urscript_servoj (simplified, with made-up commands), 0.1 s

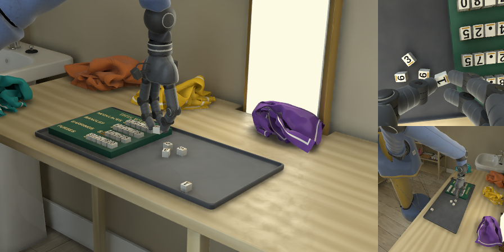R joints -35 130 19 119 -56 17 88, 632 -467 68, 0 -1 -100, 57 82 -1, 12, tips 0 -17 176, 15 19 178, -15 16 177. Torso joints 578. Base. Camera -769 -947 629, 90 26 -36, 29 -96 2
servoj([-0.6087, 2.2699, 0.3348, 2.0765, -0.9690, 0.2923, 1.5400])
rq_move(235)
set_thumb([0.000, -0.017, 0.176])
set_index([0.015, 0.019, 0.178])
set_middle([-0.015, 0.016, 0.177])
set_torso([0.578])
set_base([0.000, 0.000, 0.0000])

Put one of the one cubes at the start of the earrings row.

servoj([-0.6274, 2.3303, 0.3565, 2.1170, -0.9135, 0.2947, 1.2505])
rq_move(255)
set_thumb([0.000, -0.015, 0.176])
set_index([0.015, 0.015, 0.177])
set_base([0.000, 0.000, -0.0001])
